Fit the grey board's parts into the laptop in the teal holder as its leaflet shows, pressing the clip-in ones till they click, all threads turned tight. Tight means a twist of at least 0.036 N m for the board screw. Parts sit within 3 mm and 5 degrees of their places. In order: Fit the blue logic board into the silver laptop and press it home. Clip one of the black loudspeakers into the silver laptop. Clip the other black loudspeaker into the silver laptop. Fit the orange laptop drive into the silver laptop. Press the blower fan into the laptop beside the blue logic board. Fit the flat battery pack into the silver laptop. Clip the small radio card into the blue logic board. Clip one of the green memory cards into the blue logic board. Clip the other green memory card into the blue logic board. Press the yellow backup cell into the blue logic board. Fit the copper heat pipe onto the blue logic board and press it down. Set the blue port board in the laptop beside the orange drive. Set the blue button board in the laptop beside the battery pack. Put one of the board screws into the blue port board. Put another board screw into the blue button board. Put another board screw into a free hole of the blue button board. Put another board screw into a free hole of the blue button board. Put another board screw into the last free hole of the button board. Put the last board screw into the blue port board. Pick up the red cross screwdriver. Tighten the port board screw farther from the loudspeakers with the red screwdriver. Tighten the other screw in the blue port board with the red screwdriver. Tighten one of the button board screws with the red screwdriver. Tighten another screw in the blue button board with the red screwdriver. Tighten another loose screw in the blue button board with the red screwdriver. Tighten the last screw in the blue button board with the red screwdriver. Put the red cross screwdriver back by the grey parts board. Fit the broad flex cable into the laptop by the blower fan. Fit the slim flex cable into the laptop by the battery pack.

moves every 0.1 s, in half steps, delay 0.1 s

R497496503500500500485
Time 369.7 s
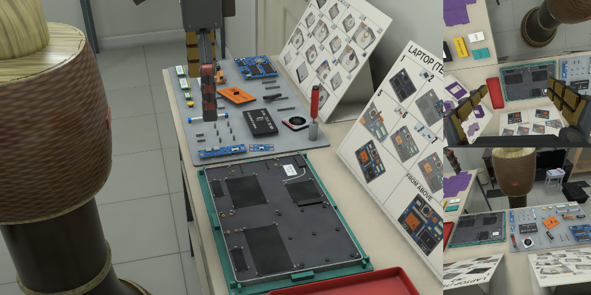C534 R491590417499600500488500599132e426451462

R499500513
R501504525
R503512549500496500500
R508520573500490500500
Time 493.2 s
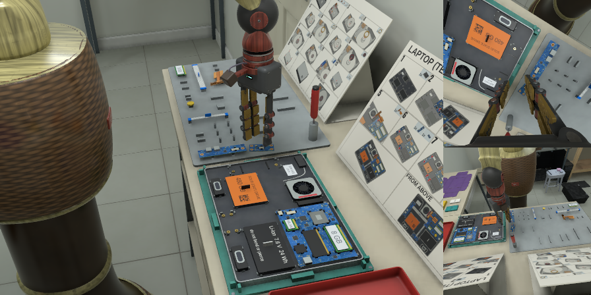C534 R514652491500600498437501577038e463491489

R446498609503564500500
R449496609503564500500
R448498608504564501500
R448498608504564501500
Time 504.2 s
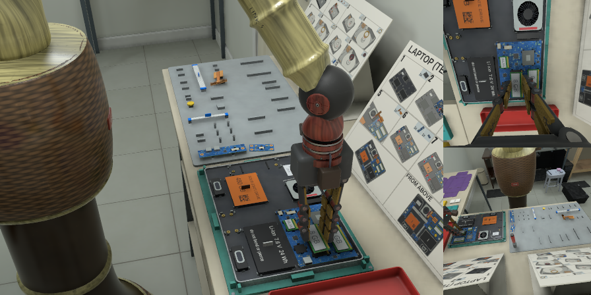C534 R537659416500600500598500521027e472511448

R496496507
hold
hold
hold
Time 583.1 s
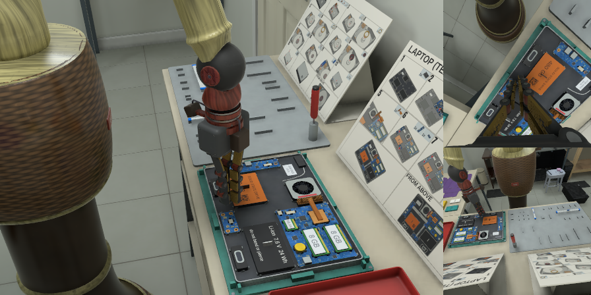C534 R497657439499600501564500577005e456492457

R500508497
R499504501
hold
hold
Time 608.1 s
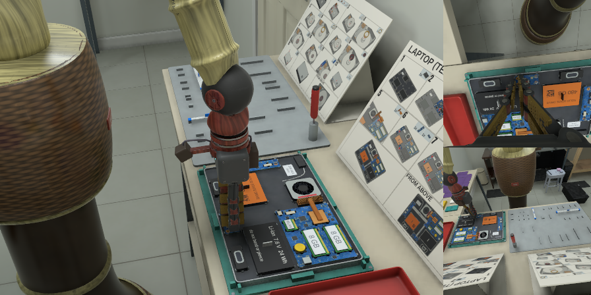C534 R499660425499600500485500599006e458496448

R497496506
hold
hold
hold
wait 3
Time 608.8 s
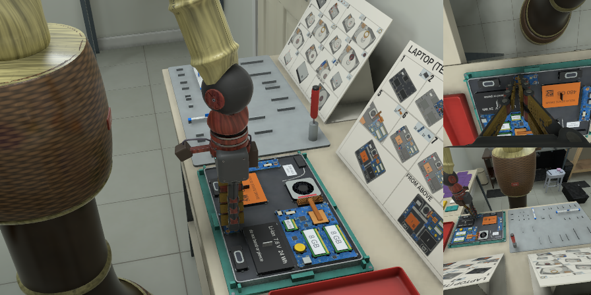C534 R499660425499600500485500599006e458496449

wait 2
R497500503
R496504502
R496504502
R497504500
R499502501
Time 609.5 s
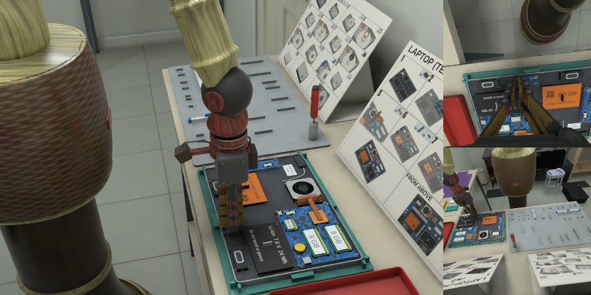C534 R499661425499600500485500599006e459497448

R499502501
R499500501500500497500
hold
R496500502
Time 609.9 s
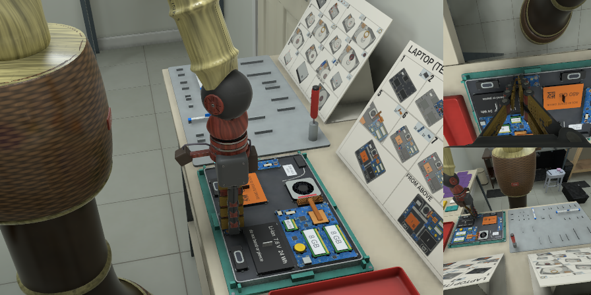C534 R499662425500600500486500599006e459498448

hold
hold
R499496501500500500500
hold
hold
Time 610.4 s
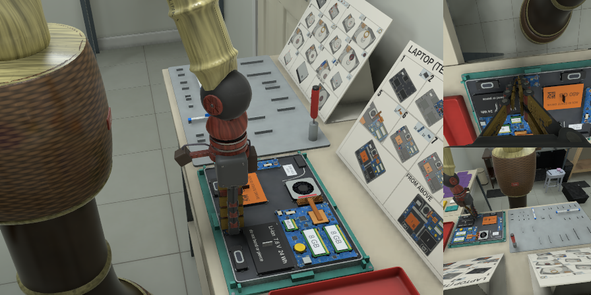C534 R499662425500600500486500599005e459498448

hold
R499496501500500500510
R496498502500500500506
hold
hold
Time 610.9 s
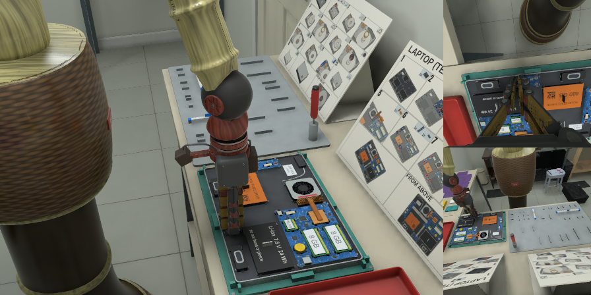C534 R499662425500600500486500599007e459498448

hold
hold
hold
hold
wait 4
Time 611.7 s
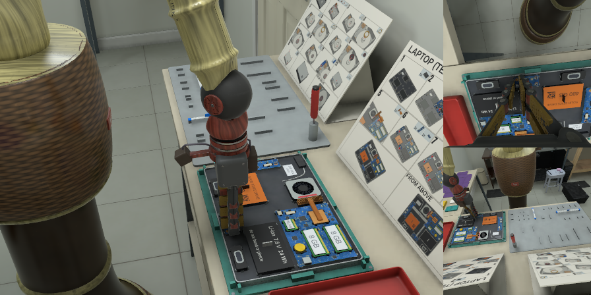C534 R499662425500600500486500599011e459498448

hold
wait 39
R497484503500500500503
R496470507500498500500
R494460533499494499500
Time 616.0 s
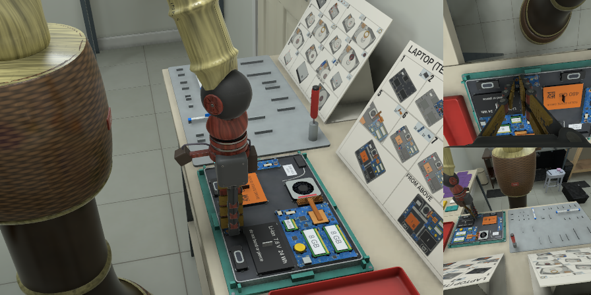C534 R499662425500600500486500599012e459497448

R488464568500488500500
R486472602500478500500
R486482622500470500500
R482492632500462500500
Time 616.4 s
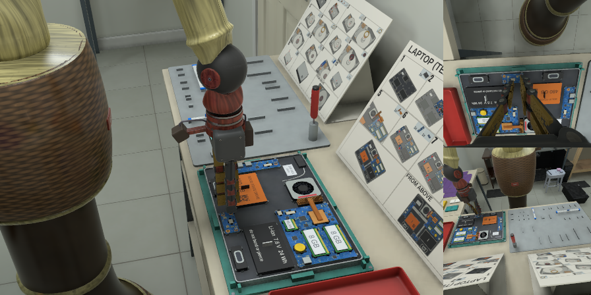C534 R497655437500600500477500597015e457490457

R482496632501458501500
R482498629501454501500
R482498629501452501500
R481498631503450500500
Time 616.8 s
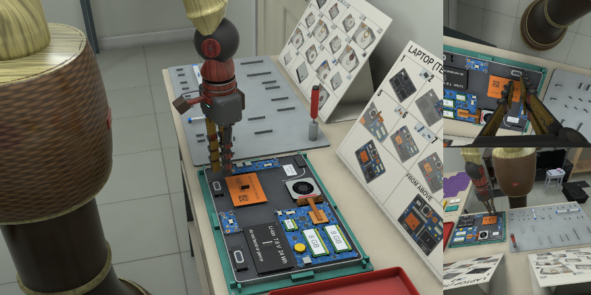C534 R494654464500600499450501587015e458486473

R484496631503450500500
R481498631503452500500
R482498629501456501500
R481500622501460501500
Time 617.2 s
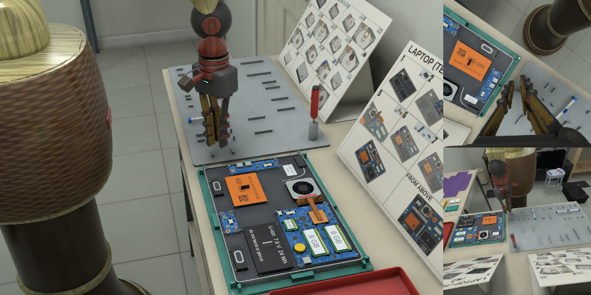C534 R491654491500600499423501564015e457485491

R486500611503466500500
R487502592503476500500
R489504572503484500500
R490506551504488501500
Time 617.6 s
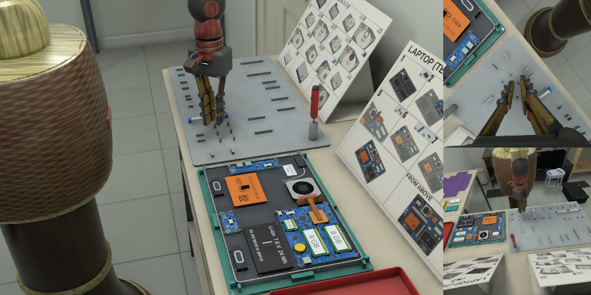C534 R488654514500600498410501544015e456485507

R494506536504492501500
R498506520
R499506507
R497504500500500500500
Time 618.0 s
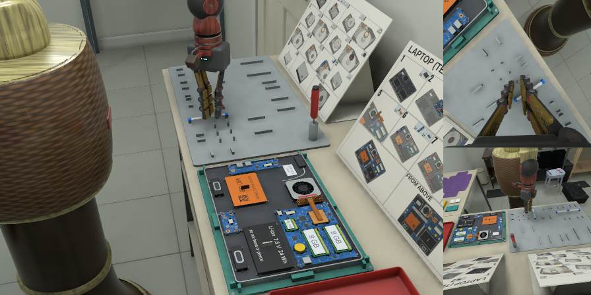C534 R487656522500600499408500539015e456487512

R497502497
hold
hold
hold
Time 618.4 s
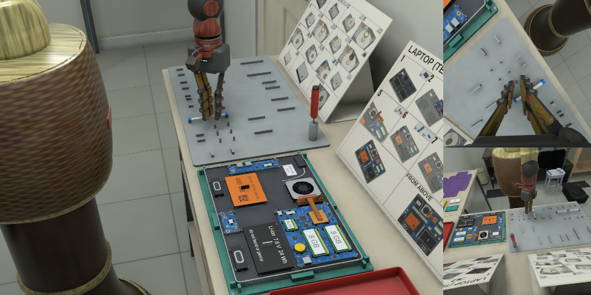C534 R487657523500600499408500538015e456488513

hold
hold
R498498496
R500498494
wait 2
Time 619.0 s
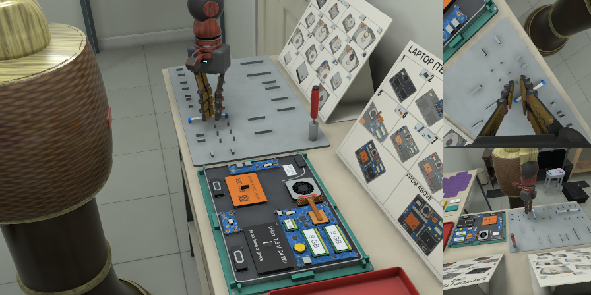C534 R487657522500600499408500539015e457488513

hold
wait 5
R499502499
R499508499
R499518499
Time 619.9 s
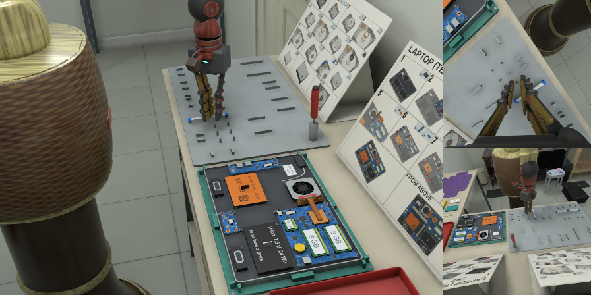C534 R487658522500600499408500539015e457488513

R499520499501500499500
R499518499
R499510499
R499504499
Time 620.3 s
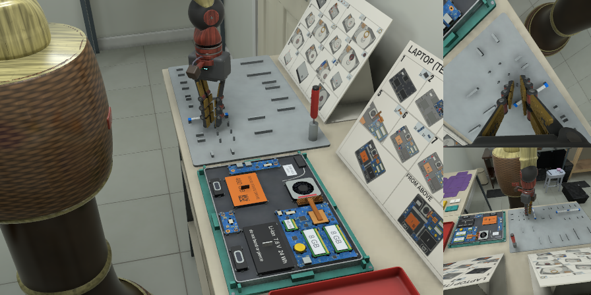C534 R487662522500600500408500539015e459492513

R499502499
hold
hold
R499496499500500500485
hold
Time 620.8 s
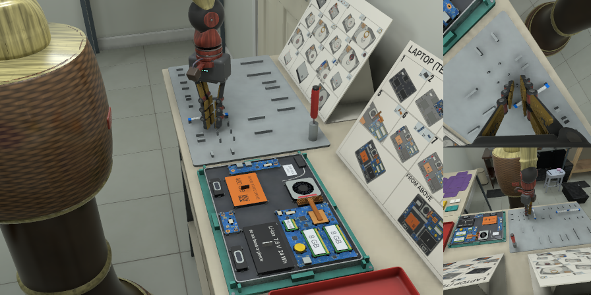C534 R488663522500600500408500539015e460493513

hold
R498498496
hold
hold
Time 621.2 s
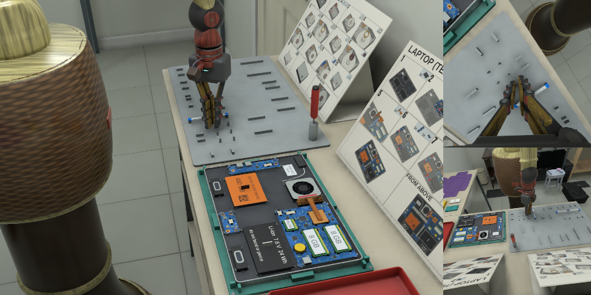C534 R488663522500600500408500539006e460493513

hold
hold
hold
hold
R497482497
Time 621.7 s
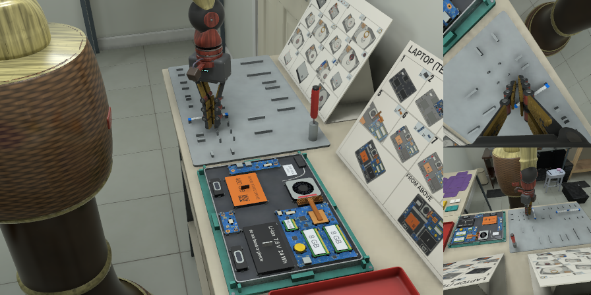C534 R488663522500600500408500538005e460493513

R498466490
R502458460
R505464425
R507476388
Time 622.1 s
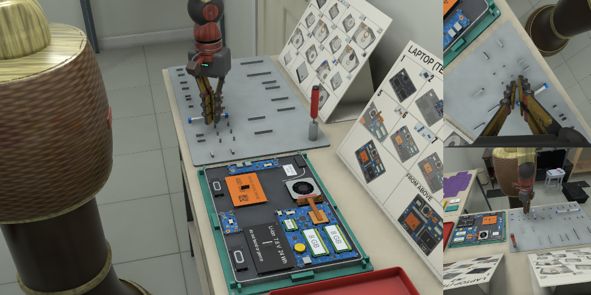C534 R488657518500600500408500538005e457488510

R509486368
R510492358
R510496358
R510498358
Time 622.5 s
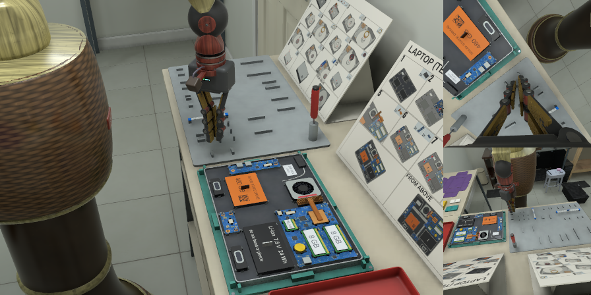C534 R490655491500600501408499539005e458485492

R510498358
R510498358
R510498358
R510498358
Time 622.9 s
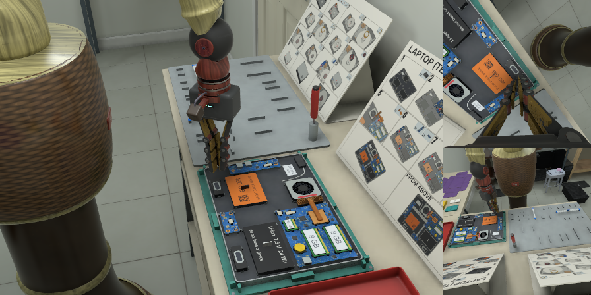C534 R492655462500600501408500539005e458486473

R510498364
R509500379
R507504397
R505506419
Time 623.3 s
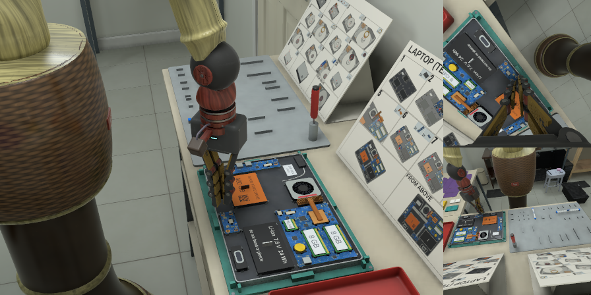C534 R495655436500600501408499539005e456489456

R504508438
R503510459
R501512476
R500510489
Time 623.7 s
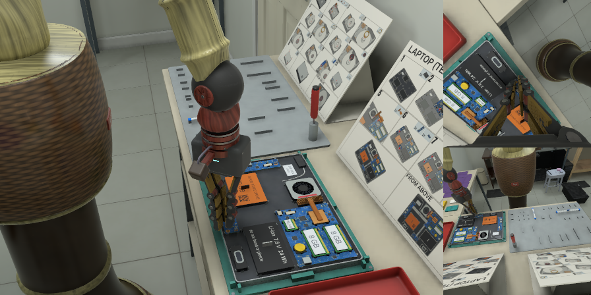C534 R496658424500600500408500539005e456493448

R498508496
R499504501
hold
R499498501
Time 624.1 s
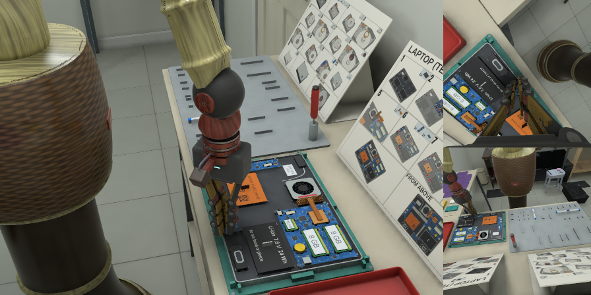C534 R496660423500600500408500539005e457495446

hold
hold
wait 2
R497496503
R497496506
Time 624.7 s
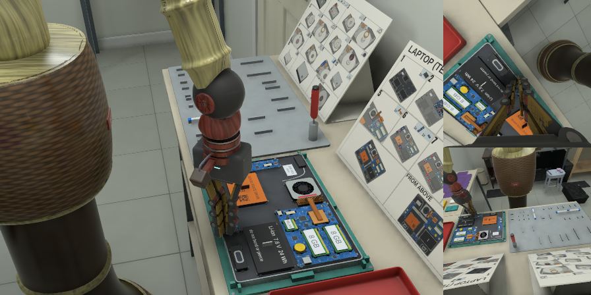C534 R496660422500600500408500539005e457496446

R497496506
hold
hold
hold
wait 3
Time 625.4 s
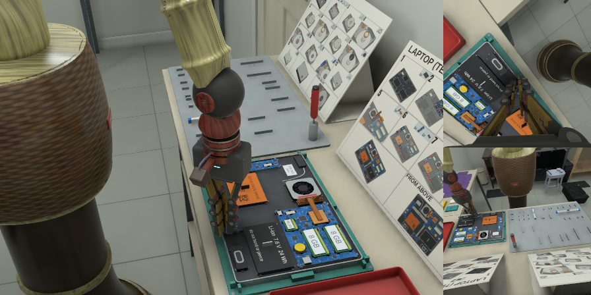C534 R496660423500600500408500539005e457495447

hold
R497500503
R499502504
R499502504
R497502503
R497502503
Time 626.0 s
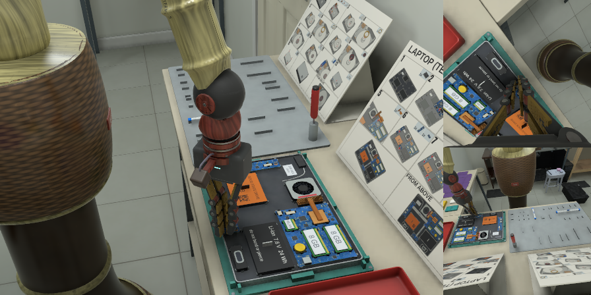C534 R496661423500600500408500539005e458496447

R497502503
R499500501
R497502500
hold
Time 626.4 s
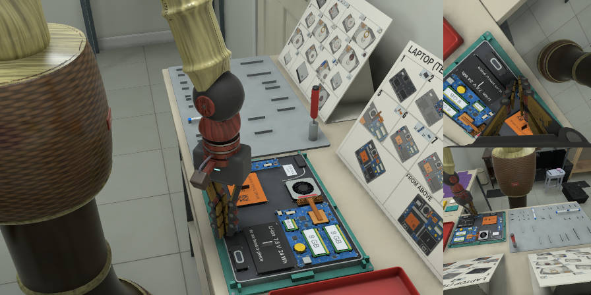C534 R496662423500600500408500539005e458497447

hold
hold
R499498501500500500510
R499498501500500500506
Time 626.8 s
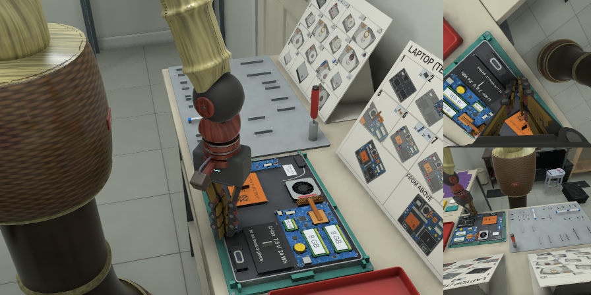C534 R496662423500600500408500539005e458497446

hold
hold
hold
hold
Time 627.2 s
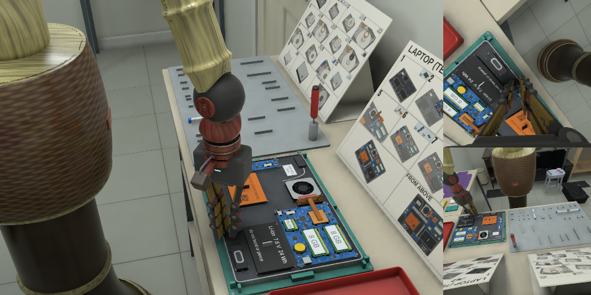C534 R496662423500600500408500539014e458497446

hold
hold
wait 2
R496484502500500500503
R495468509
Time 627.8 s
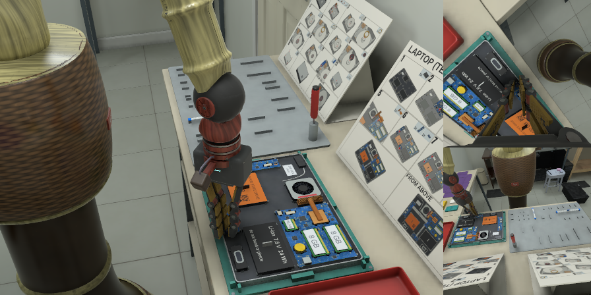C534 R496662423500600500408500539012e458497446

R498458534
R498462569
R499472603500498500500
R499484626500496500500
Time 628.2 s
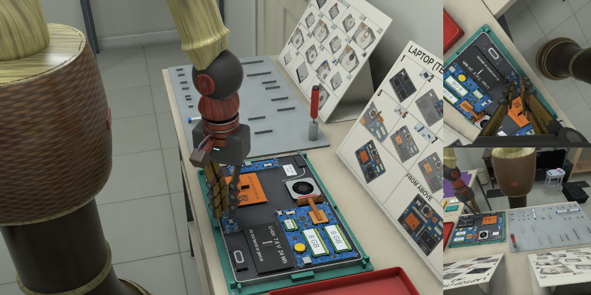C534 R496655432500600500408500539015e456491452

R498492636500496500500
R498496639
R497496637503496500500
R497496637503496500500
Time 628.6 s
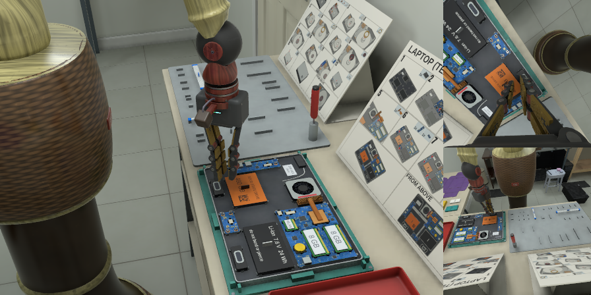C534 R496654460500600499407501536015e458487469

R498496639503496500500
R498498639503496500500
R500498637503494500500
R498498636
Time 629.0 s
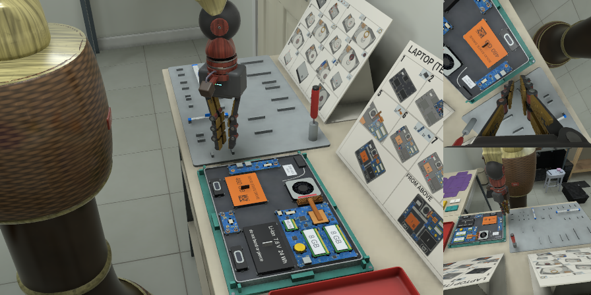C534 R496654488500600499406500533015e460485487

R501498627503496500500
R499500615
R500502593
R499502574503498500500
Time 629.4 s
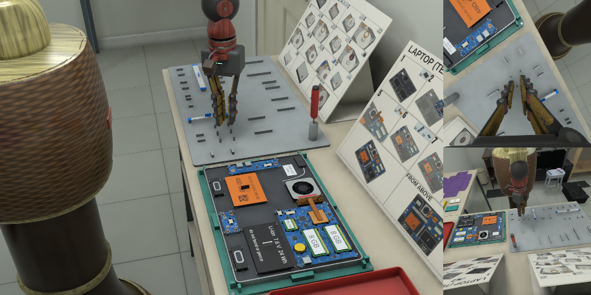C534 R496654514500600498405501531015e459486505

R500504552
R500506535
R499508518
R499506507503500500500
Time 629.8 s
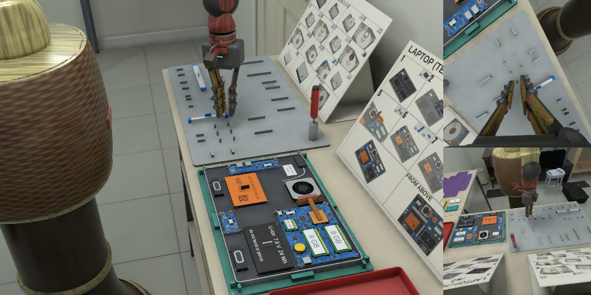C534 R496656524500600499405501530015e459488513

R497504500
R499502499
hold
hold
